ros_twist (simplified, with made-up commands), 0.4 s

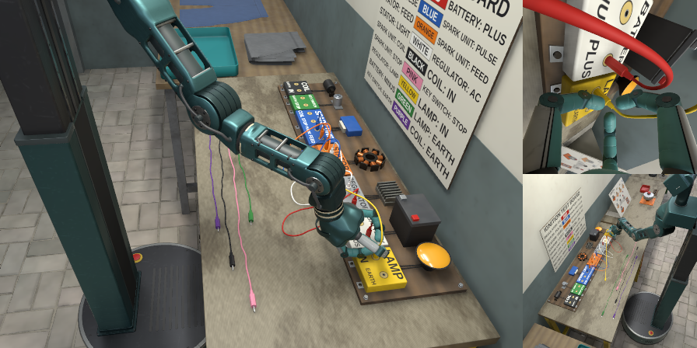R 585 -368 67, 78 -20 -59, 58 -13 81, 20, tips 0 -17 135, 16 9 136, -16 9 136. Base. Camera 232 -894 755, 13 75 -65, 99 -14 3

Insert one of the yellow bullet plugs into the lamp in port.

twist: {linear: {x: -0.014, y: 0.006, z: 0.013}, angular: {x: 0.00, y: 0.00, z: 0.00}}
gripper: {position: 0.026}
thumb: {thumb_x: 0.000, thumb_y: -0.002, thumb_z: 0.000}
index: {index_x: 0.000, index_y: 0.000, index_z: 0.000}
middle: {middle_x: 0.000, middle_y: 0.000, middle_z: 0.000}
cmd_vel: {linear: {x: 0.000, y: 0.000}, angular: {z: 0.000}}
